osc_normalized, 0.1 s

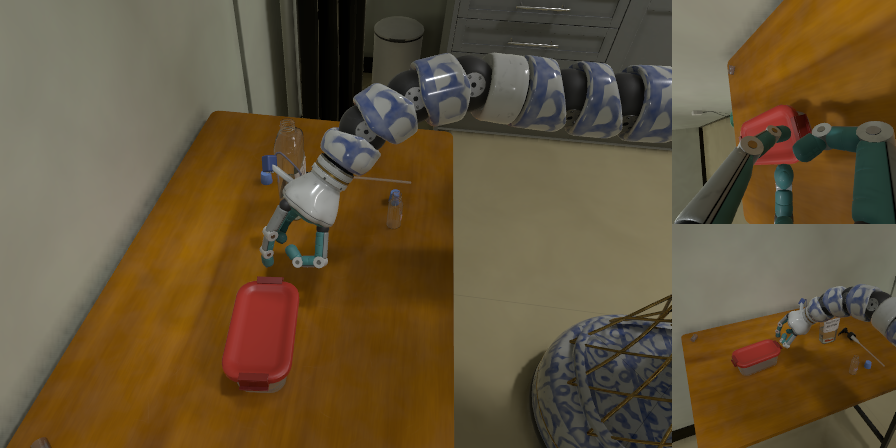R 927 252 112, 51 49 -70, -56 -43 -71, 9, tips 0 1 147, 16 9 109, -16 9 108. Camera 747 737 695, 11 -70 -71, -99 -16 0

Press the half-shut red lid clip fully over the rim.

[0.002, -0.003, -0.029, 0.000, 0.000, 0.000, 0.87, 0.000, 0.000, 0.000, 0.000, 0.000, 0.000, 0.000, 0.000, 0.000]
